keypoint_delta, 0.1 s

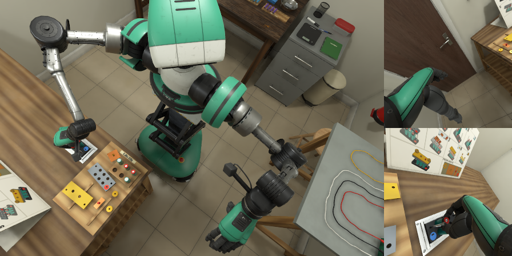R -394 871 262, -2 100 5, -100 -2 -7, 4, tips 17 32 124, 18 58 125, 6 45 62, -10 43 56, -22 42 51. L 175 623 -25, 0 100 0, 59 0 81, 96, tips 15 12 123, 21 -106 124, 4 -106 125, -13 -107 122, -28 -104 102. Base. Camera 1798, 13 91 39, 99 -14 0

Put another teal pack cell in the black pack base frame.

R500500500496500500505500500t503511497i500489496m500500500r500499500l501499501 L500500500 B500500500
